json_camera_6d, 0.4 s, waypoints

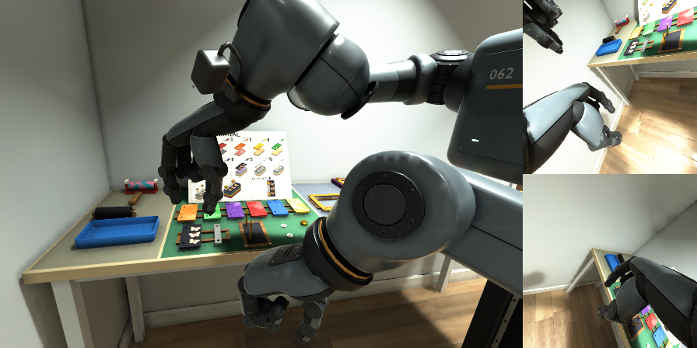R -91 31 321, -8 94 33, -83 -24 50, 22, tips 17 19 123, 26 73 125, 6 44 75, -13 41 67. L 26 185 298, 3 95 33, 89 12 -45, 22, tips 17 -19 123, 26 -73 125, 6 -44 75, -13 -40 67. Base. Camera 389, 4 -96 -29
{"right": {"position": [-0.091, 0.031, 0.321], "rotation": [-0.554, 0.234, -0.799, -0.829, -0.243, 0.504], "gripper": 0.022, "thumb": [0.017, 0.019, 0.123], "index": [0.026, 0.073, 0.125], "middle": [0.006, 0.044, 0.075], "ring": [-0.013, 0.041, 0.067]}, "left": {"position": [0.026, 0.185, 0.298], "rotation": [0.464, -0.302, 0.833, 0.885, 0.124, -0.448], "gripper": 0.022, "thumb": [0.017, -0.019, 0.123], "index": [0.026, -0.073, 0.125], "middle": [0.006, -0.044, 0.075], "ring": [-0.013, -0.040, 0.067]}, "base": [0.000, 0.000, 0.000]}

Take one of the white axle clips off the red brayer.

{"right": {"position": [-0.092, 0.032, 0.322], "rotation": [-0.554, 0.234, -0.799, -0.829, -0.241, 0.504], "gripper": 0.022, "thumb": [0.017, 0.019, 0.124], "index": [0.026, 0.073, 0.125], "middle": [0.006, 0.044, 0.075], "ring": [-0.013, 0.041, 0.067]}, "left": {"position": [0.025, 0.186, 0.299], "rotation": [0.464, -0.302, 0.833, 0.885, 0.123, -0.448], "gripper": 0.022, "thumb": [0.017, -0.019, 0.124], "index": [0.026, -0.073, 0.125], "middle": [0.006, -0.044, 0.074], "ring": [-0.013, -0.040, 0.066]}, "base": [0.120, -0.011, -0.183]}
